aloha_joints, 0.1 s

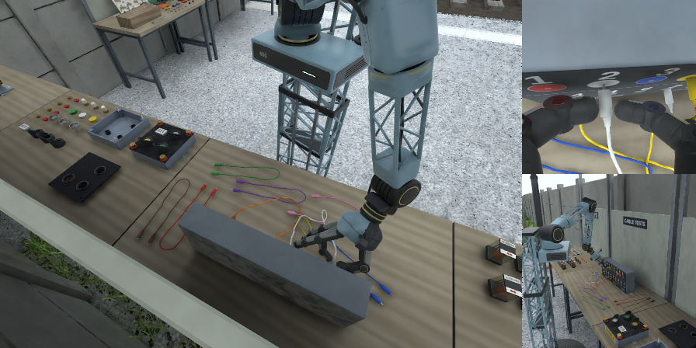R joints -48 63 19 108 76 -50 51, 489 523 159, 61 -4 -79, 15 -97 17, 14, tips 0 -22 159, 30 109 170, 0 15 161, -30 97 175. Torso joints 822. Camera 778 549 855, -43 -46 -78, -71 71 -3
[-0.844, 1.099, 0.332, 1.876, 1.331, -0.872, 0.888, 0.09, 0.000, -0.022, 0.159, 0.030, 0.109, 0.170, 0.000, 0.015, 0.161, -0.030, 0.097, 0.175, 0.822]

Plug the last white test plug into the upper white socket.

[-0.844, 1.099, 0.332, 1.876, 1.331, -0.872, 0.887, 0.09, 0.000, -0.020, 0.158, 0.030, 0.118, 0.163, 0.000, 0.018, 0.160, -0.030, 0.117, 0.163, 0.822]
